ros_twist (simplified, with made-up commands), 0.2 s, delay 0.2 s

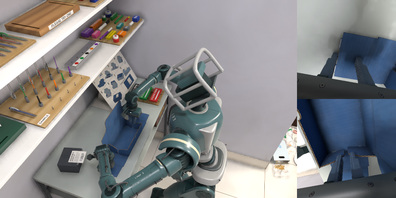R 427 -107 820, 1 1 -100, 100 1 1, 17. L 427 236 764, 0 -7 -100, 0 -100 7, 41. Base. Camera -53 819 1984, 27 -68 -68, -93 -36 -1

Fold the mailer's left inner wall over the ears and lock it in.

right_twist: {linear: {x: 0.000, y: 0.000, z: 0.000}, angular: {x: 0.00, y: 0.00, z: 0.00}}
right_gripper: {position: 0.020}
left_twist: {linear: {x: 0.001, y: -0.012, z: 0.059}, angular: {x: 0.00, y: 0.00, z: 0.00}}
left_gripper: {position: 0.041}
cmd_vel: {linear: {x: 0.000, y: 0.000}, angular: {z: 0.00}}
